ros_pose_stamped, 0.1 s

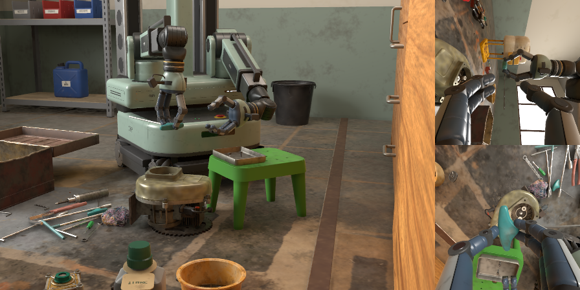R 585 -314 324, 2 -7 -100, -97 -26 0, 23, tips 0 -22 145, 12 18 146, -12 18 146. L 548 -161 325, 26 -97 0, -1 0 100, 42, tips 0 30 145, 12 -29 147, -12 -29 147. Camera 1989 -900 585, -87 45 -21, 46 89 0
right_pose: {position: {x: 0.5854, y: -0.3136, z: 0.3245}, orientation: {x: 0.793, y: -0.608, z: 0.031, w: 0.023}}
right_gripper: {position: 0.0228}
right_thumb: {thumb_x: 0.0000, thumb_y: -0.0216, thumb_z: 0.1448}
right_index: {index_x: 0.0115, index_y: 0.0182, index_z: 0.1459}
right_middle: {middle_x: -0.0115, middle_y: 0.0183, middle_z: 0.1464}
left_pose: {position: {x: 0.5477, y: -0.1612, z: 0.3254}, orientation: {x: 0.702, y: 0.090, z: 0.095, w: 0.700}}
left_gripper: {position: 0.0421}
left_thumb: {thumb_x: 0.0000, thumb_y: 0.0301, thumb_z: 0.1452}
left_index: {index_x: 0.0115, index_y: -0.0291, index_z: 0.1469}
left_middle: {middle_x: -0.0115, middle_y: -0.0291, middle_z: 0.1468}

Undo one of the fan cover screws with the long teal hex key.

right_pose: {position: {x: 0.5854, y: -0.3137, z: 0.3246}, orientation: {x: 0.793, y: -0.608, z: 0.031, w: 0.023}}
right_gripper: {position: 0.0078}
right_thumb: {thumb_x: 0.0000, thumb_y: -0.0066, thumb_z: 0.1392}
right_index: {index_x: 0.0115, index_y: 0.0058, index_z: 0.1412}
right_middle: {middle_x: -0.0115, middle_y: 0.0041, middle_z: 0.1415}
left_pose: {position: {x: 0.5538, y: -0.1843, z: 0.3215}, orientation: {x: 0.702, y: 0.091, z: 0.095, w: 0.700}}
left_gripper: {position: 0.0424}
left_thumb: {thumb_x: 0.0000, thumb_y: 0.0306, thumb_z: 0.1457}
left_index: {index_x: 0.0115, index_y: -0.0286, index_z: 0.1470}
left_middle: {middle_x: -0.0115, middle_y: -0.0288, middle_z: 0.1472}
